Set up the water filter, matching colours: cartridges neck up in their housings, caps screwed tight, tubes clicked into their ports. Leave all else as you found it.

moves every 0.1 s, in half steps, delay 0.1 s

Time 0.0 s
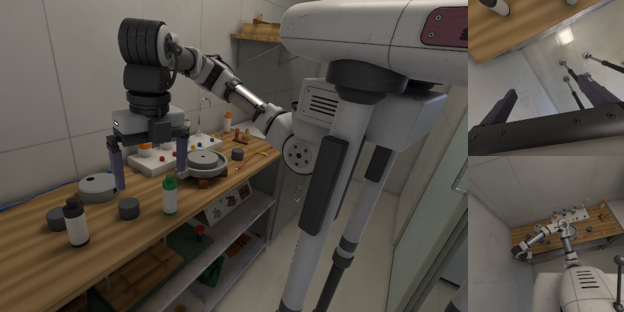C525 R469563351499600500573500568110e485524438

hold
R500494500
R500480500e500482500
R500464500e500464500
R500456500e500454500
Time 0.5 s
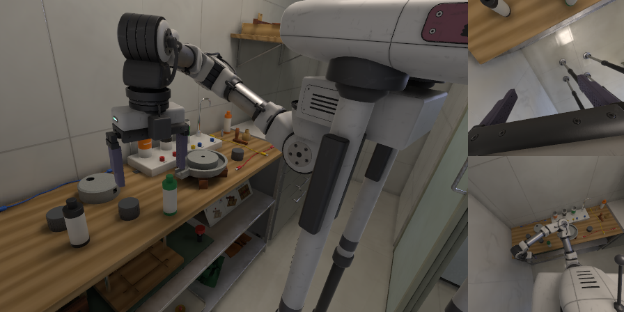C525 R468560351499600500573500568110e485523438

R500462500e500458500
R500472500e500470500
hold
hold
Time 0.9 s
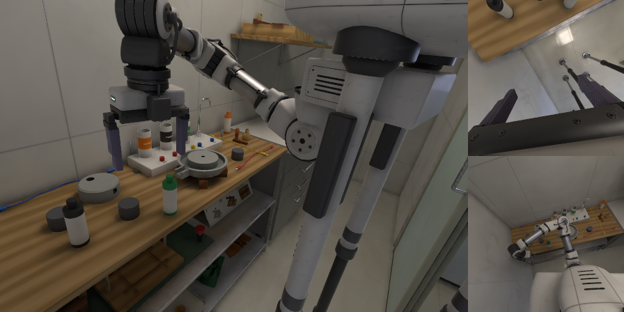C525 R469553351499600500573500568110e485514438

hold
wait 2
R502500498
R506502496496504496500
R516504490490508490500e506500510
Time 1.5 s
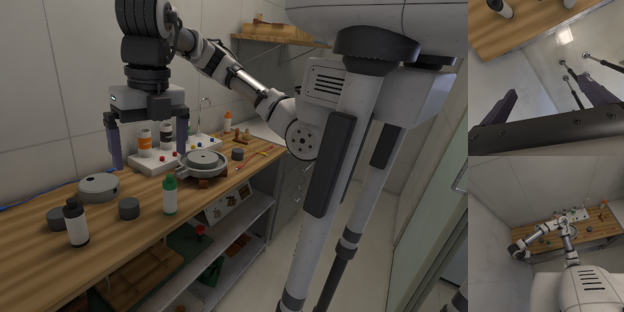C525 R469553351500600500573500568110e485514438

R526504482484514486500e510500516
R534502473478520480500e514498518
R541498465473526472500e514504522
R547492459467534467500e521504528
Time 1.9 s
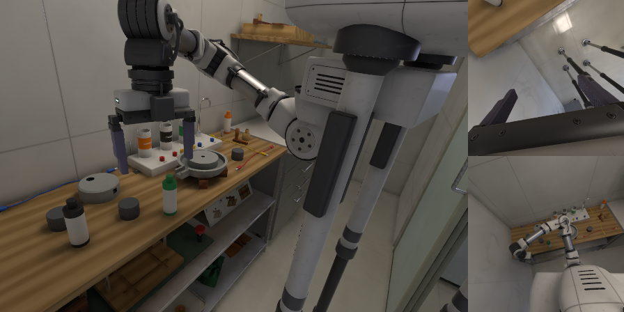C525 R474554347510599487580499560110e487514442

R553482451463540459500e525506532
R555468445461548453500e529508535
R549452441459554445500e531510537
R537436439459562437500e535508539
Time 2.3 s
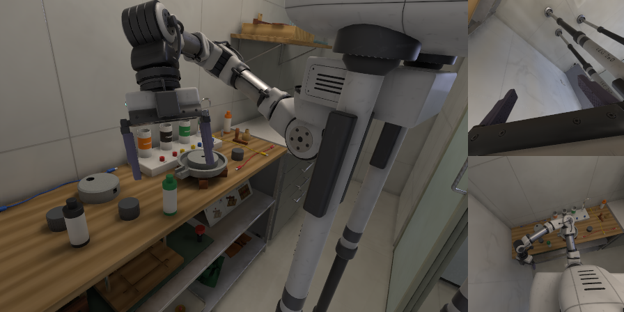C525 R485550337530586458592485535110e493515449

R521420442457568427500e541508541
R501406448457574419500e545510543
R475398458458578413500e547512543
R446394473458580405500e549514543
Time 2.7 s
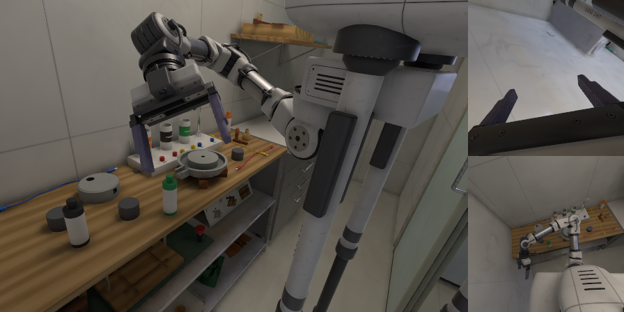C525 R488533326535550421582443501110e501516457

R418400493458580401500e553514541
R394412516458580397500e555512539
R377432540458580395500e557512537
R365458562458580393500e557512535
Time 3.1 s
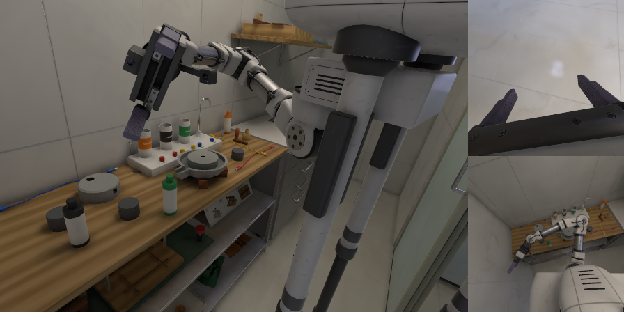C525 R474516324510514401532406490110e509518463

R363486584458576395500e557510531
R372514600458574399500
R386540612460572403500
R406560620462568409500
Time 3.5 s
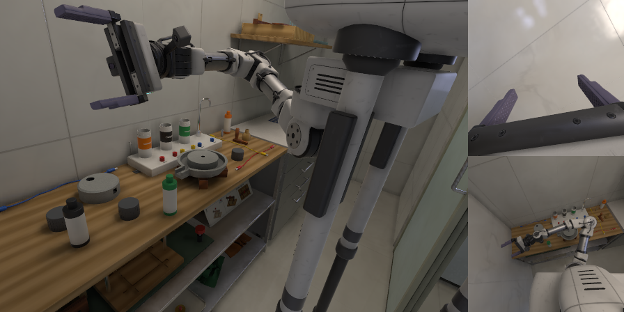C525 R447512339459497409461410520110e521519469

R428574621464564415500
R452582615469560423500
R472586607471556431500
R488582594475550438500e536504509
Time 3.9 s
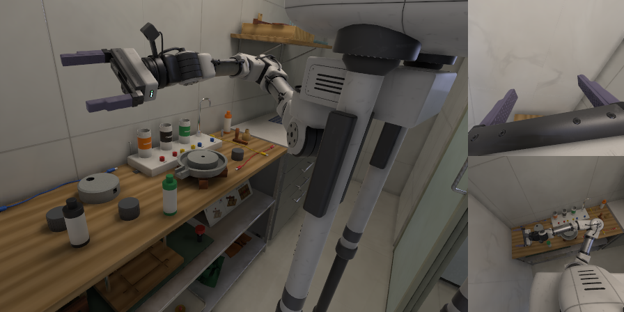C525 R432526363425514435437454563110e531521473

R497576580479542446500e530502507
R507564566485536456500e526496504
R511552550487528466500e520500504
R511536536492520476500e514500502
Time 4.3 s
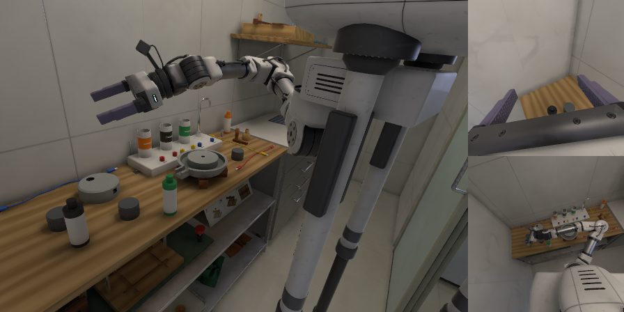C525 R431541380418536456449488585110e538522475

R506522522496512486500e508498500
hold
R500502500
hold
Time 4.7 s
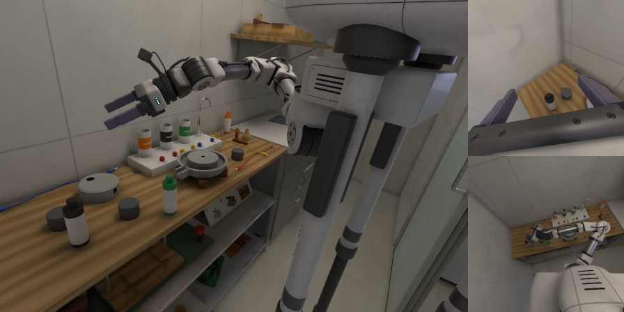C525 R432547385418544463457497590110e540522475

hold
hold
B500499500
B501496502
B503491504
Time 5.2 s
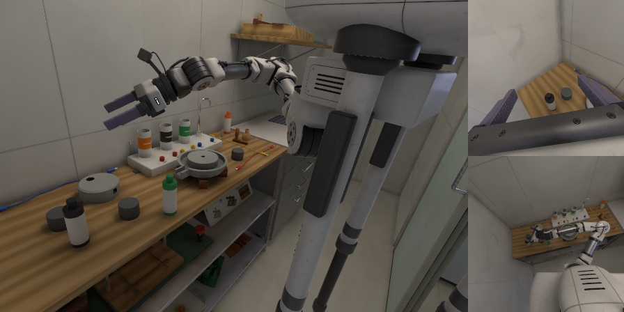C525 R432547385418544463457497590110e540522475

B505486506
B507481507
B508476509
B509471511
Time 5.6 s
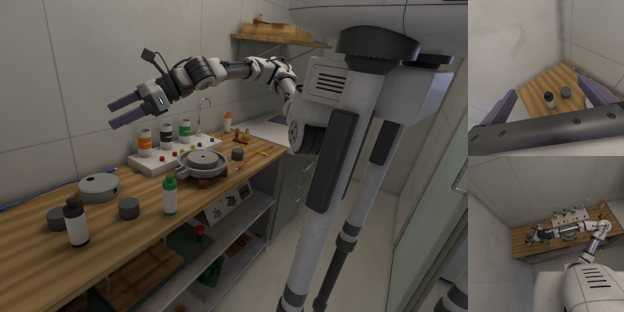C525 R434547387419544462456497590110e541522479

B510468513
B512464514
B513461515
B514458516
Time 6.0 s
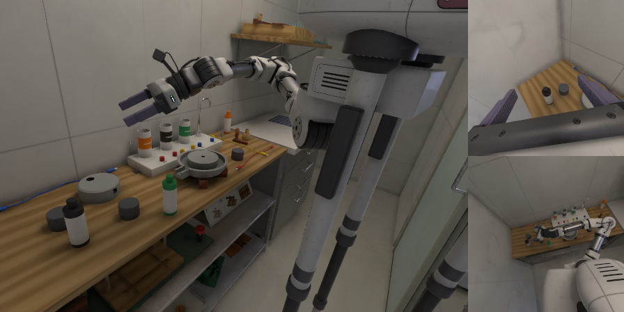C525 R440547394420544459452497588110e543522492

B515457517
B516455518
B516454518
B516454518
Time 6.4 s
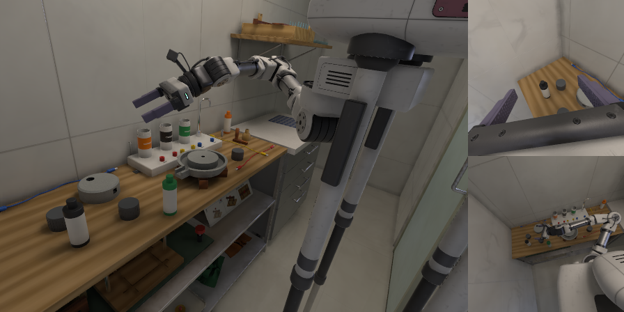C525 R446547402422544455449497586110e544522502

B515454518
R500500500 B515455518
B515456517
B514459516
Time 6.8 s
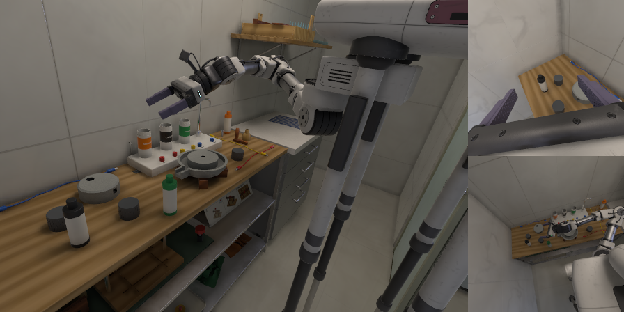C525 R452547412425544451444497583110e546522517

B513461516
B512464515
B511468513
B510472511
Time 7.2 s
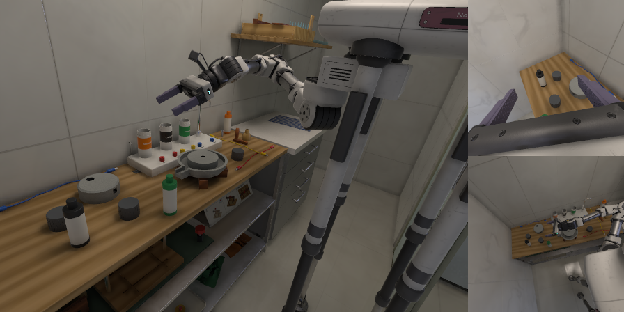C525 R457547421427544448441497580110e546522530

B508476509
B506480507
B504485505
B503491504
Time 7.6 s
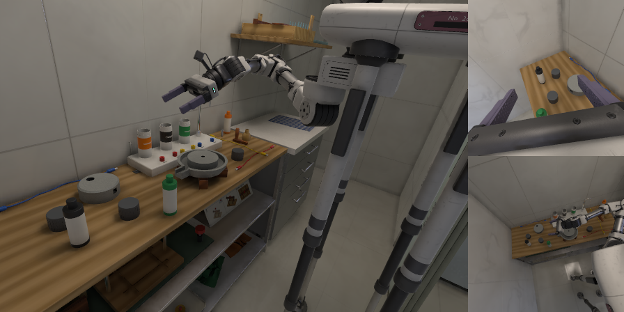C525 R460547427428544446439497579110e546522538

hold
hold
hold
hold
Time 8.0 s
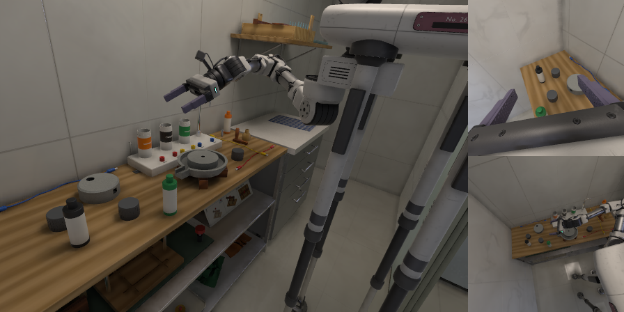C525 R461547428429544445438497578110e546522539

hold
hold
hold
R500514492498508484460
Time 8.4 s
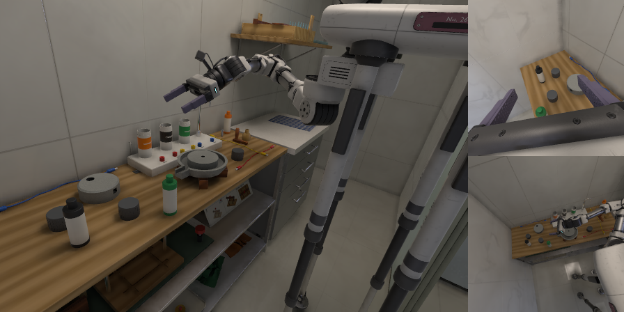C525 R461547427429544445438497578110e546522539

R500530484495518466460
R500544474495526448460
R499554470493534438460e419484449
R501558468495540434460e411490442
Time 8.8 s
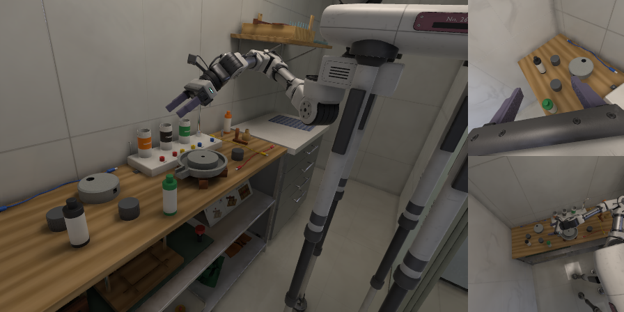C525 R461553424436560453450514586080e540518535

R501560468497544434473e407506438
R503558468501546436500e409506430
R505558468503548438500
R505556470509552444500
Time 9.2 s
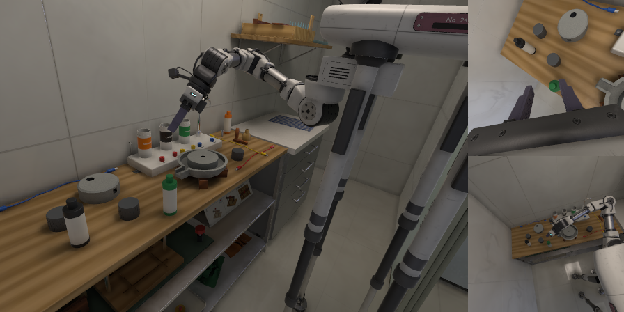C525 R462566417460587471496530595046e517518519

R503554470513556446500e426500411
R505552470515558450500e426522411
R505550470517556452500e434524411
R506544476517548460500e451512419
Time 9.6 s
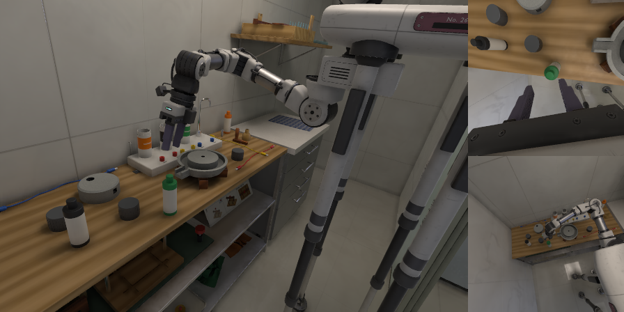C525 R463577411487599492541513590046e503520501

R504532480515538470500e467504435
R502518490510522484500
hold
R500500500
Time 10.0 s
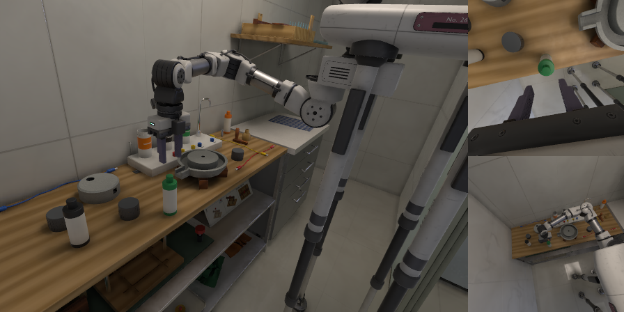C525 R463581408500600500558500582046e498521492

hold
hold
R496518504
R494536506
R494556508
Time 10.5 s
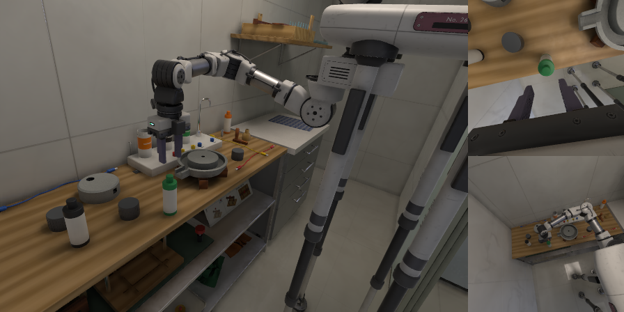C525 R463583409500600500558500582046e498523492

R494564508
R496564506500502502500e496524506
R498558502
R500542500
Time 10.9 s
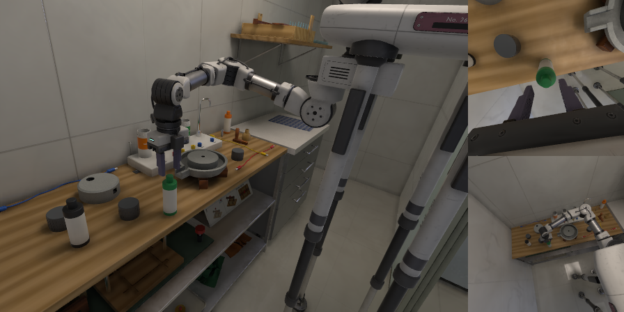C525 R462596410499600500558500581046e497528493

R500526500
R500512500
hold
hold
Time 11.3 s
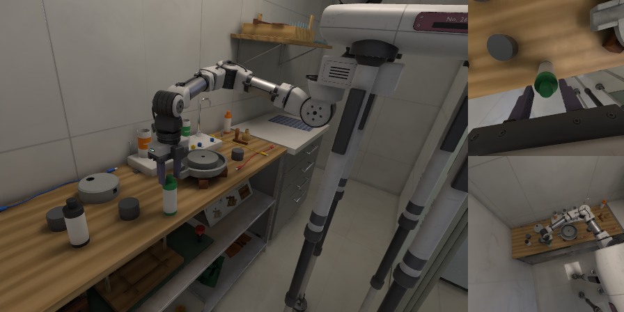C525 R462600410499600500558500581046e496530493

R500498500500500500460
R500500500500500500460
R500500500500500500460
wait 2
R500500500500500500470
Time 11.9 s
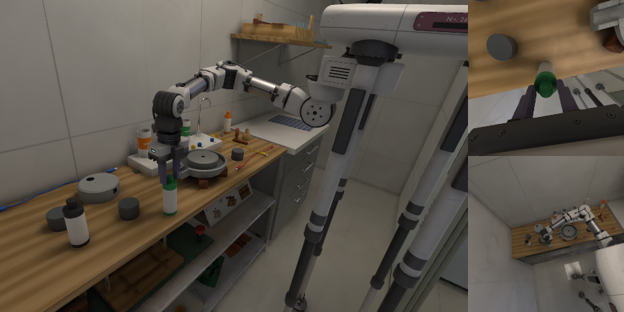C525 R462601410499600500558500581030e496530493

hold
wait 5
R500478504
R498456514
R497436542e523466532
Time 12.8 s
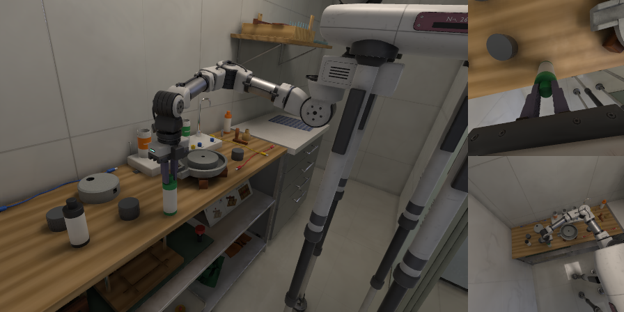C525 R462600410499600500558500581020e497530493

R495430572e537464555
R494430592e547466569
R494434600500500498500e551472569
R494442604e555476569
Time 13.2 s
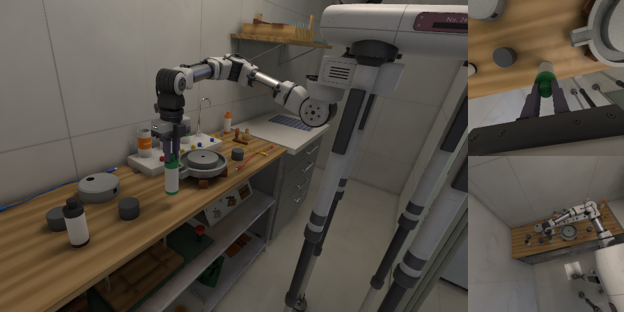C525 R461584425499600500558501581020e506522506

R494450608e557482567
R496460612500500500500e559488565
R494468614e559494561
R494472616e559498557
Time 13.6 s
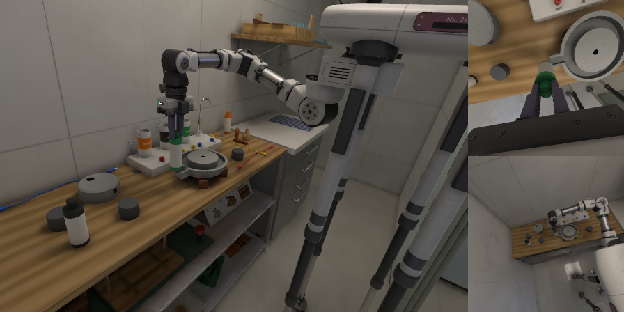C525 R459575447500600499558501581020e518519520

R494476618e559498551
R494476618e557498545
R494476618e553500539
R492476616e549504535
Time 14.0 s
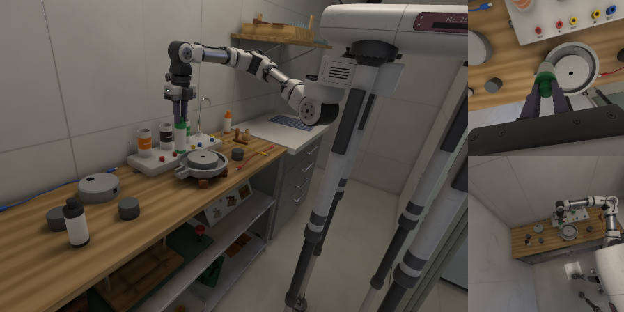C525 R458571468500600500558501581020e527519527

R494478616e545502529
R494476616e542500525
R494476618e534500519
R494476618e528500515
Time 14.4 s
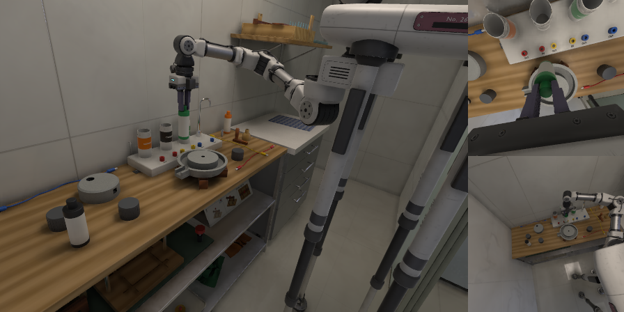C525 R457565494500600500558500581020e538520535

R494478616e526500514
R494476616e520498510
R494478614e512498506
R496480598e506498502
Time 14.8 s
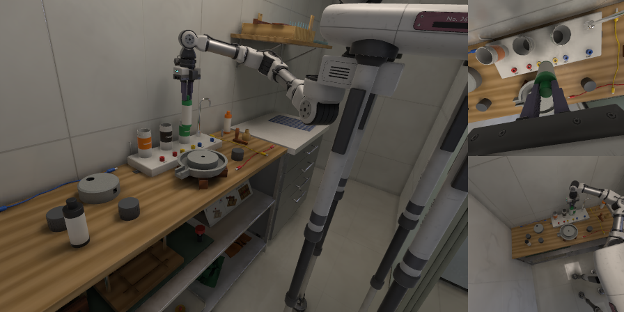C525 R455560518500600499558500581020e542520537

R497484576e502498500
R499492544e498500500
Re500498500
hold
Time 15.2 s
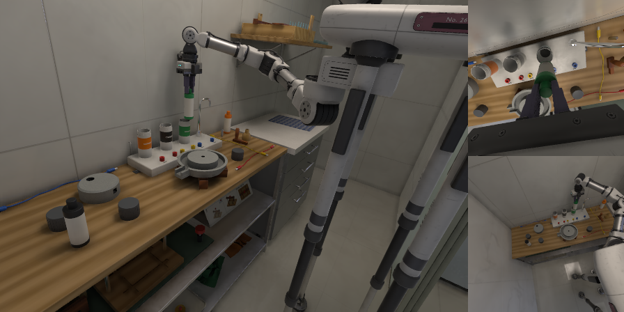C525 R455558531500600500558500581020e543520537

hold
R500498500
R494498504
R484500510
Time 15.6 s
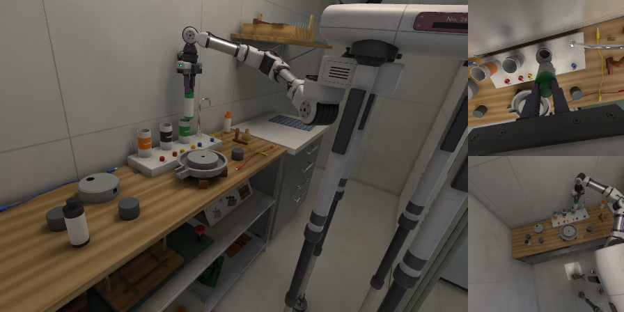C525 R454558531500600500558500581020e543520537

R476504514
R472510519
R478518516
R488528508
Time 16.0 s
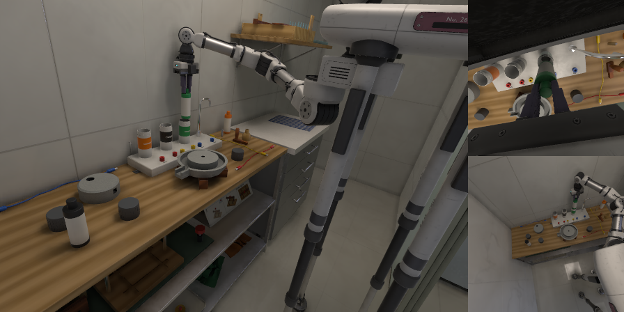C525 R450559534500600500558500581020e539521536

R496544502
R500564500e510526512
R502582500e508532514
R502590500e508538514
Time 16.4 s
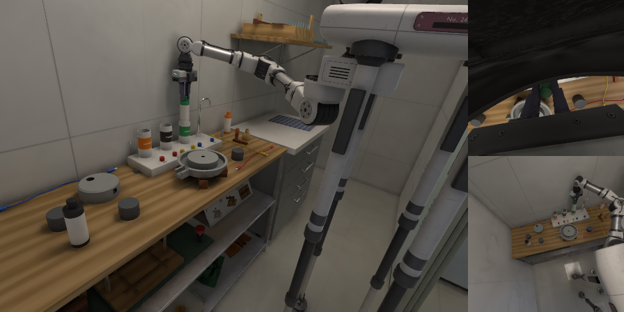C525 R449569535500600500558500581020e538525537

R500588500
R500578500
R500560500
R500540500
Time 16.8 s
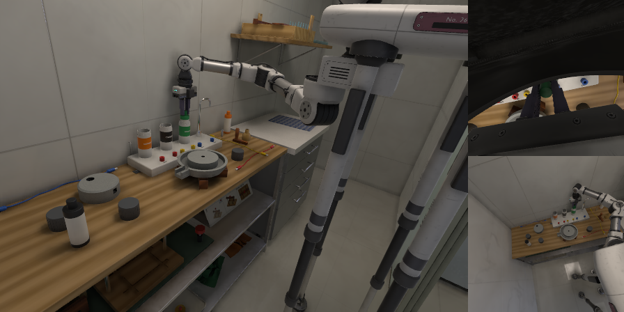C525 R449586535500600500558500581020e539533539

R500520500500500500522
R500508500
hold
hold
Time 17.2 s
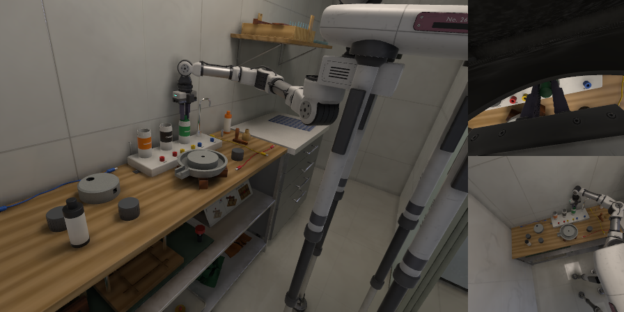C525 R449590535500600500558500581024e540537540

hold
hold
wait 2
R504478500502500502500
R514458502502500502504e516472504
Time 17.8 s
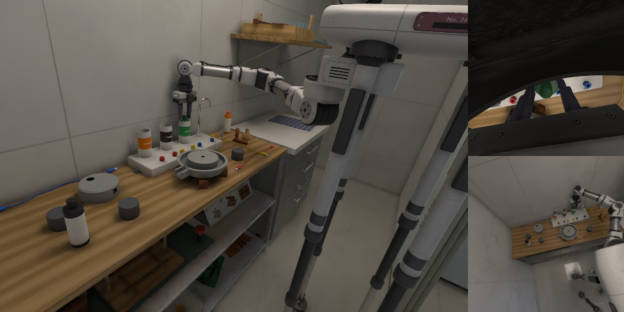C525 R449590535500600500558500581042e540536540

R548456511504506504500e550466517
R582474523508510504500
R607490534510514506500
R611498540510516506500
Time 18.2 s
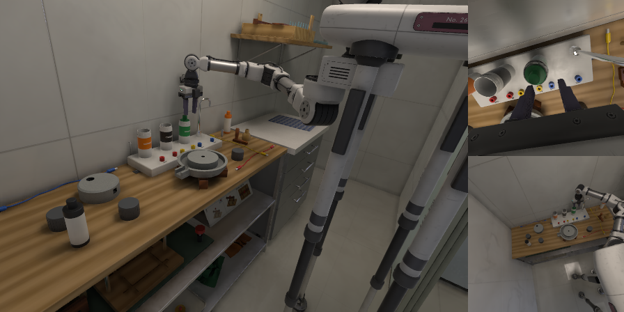C525 R460583538497600505562498579046e555531544

R609504548510518506500e618492520
R603506556510518506500e612488510
R595504568512518508500
R589504578512518508500
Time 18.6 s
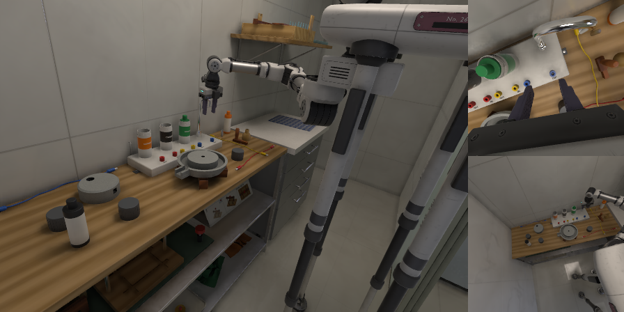C525 R482584548493599513571496570046e579530547

R580504591512518508500e590506494
R568504599512518508500e576508493
R554504607512518510500e556510493
R542504611512518510500e544508493
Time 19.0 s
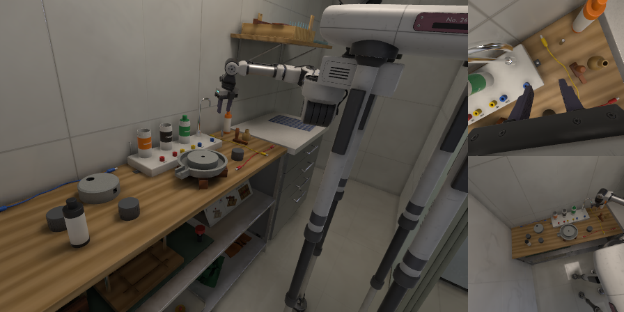C525 R495584564490597521579495562046e592531546

R530506617512518510500e522512498
R518504620510516510500e510516500
R508504620510516512500e494520504
R500504618510514510500e478514506
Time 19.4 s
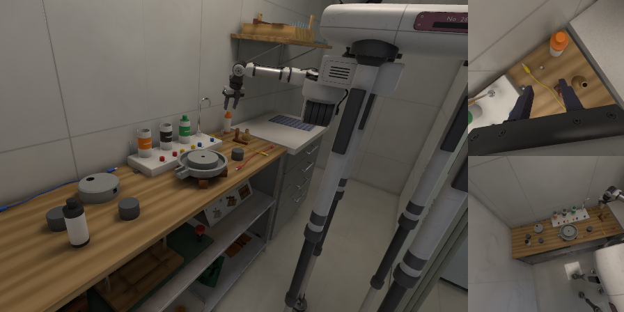C525 R502585591485594530587497550046e597535546

R494502602508512508500
R491502578506510506500
R493502544
R494500516504502502500
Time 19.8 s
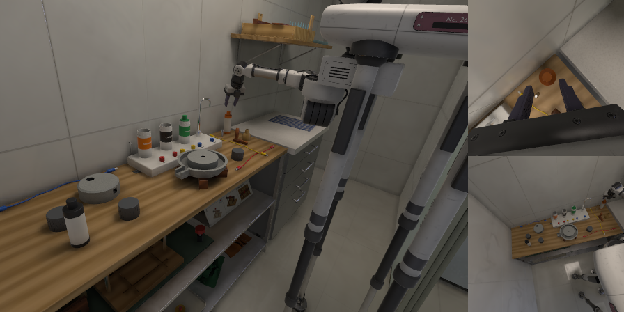C525 R501586610483592536591500543046e592537547

R498498502
hold
hold
R494518504
